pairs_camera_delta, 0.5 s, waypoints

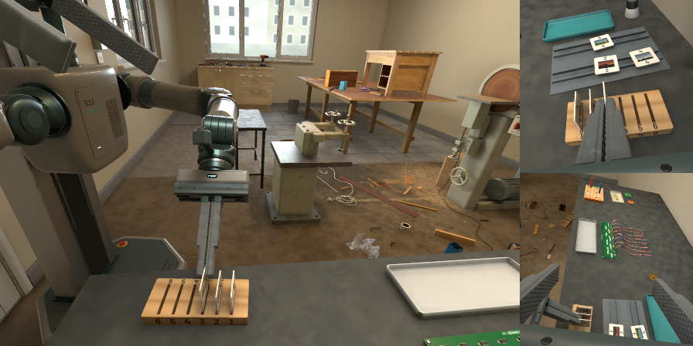R -139 -110 230, 82 54 19, -3 36 -93, 128. L -87 152 395, -1 90 -43, -100 -2 -2, 1. Camera 1180, 3 -90 -44

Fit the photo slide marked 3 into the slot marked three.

R: position x=+0 y=+0 z=+0 rotation rx=-0.1 ry=+0.0 rz=+0.0 | L: position x=-1 y=+12 z=+7 grip=-1
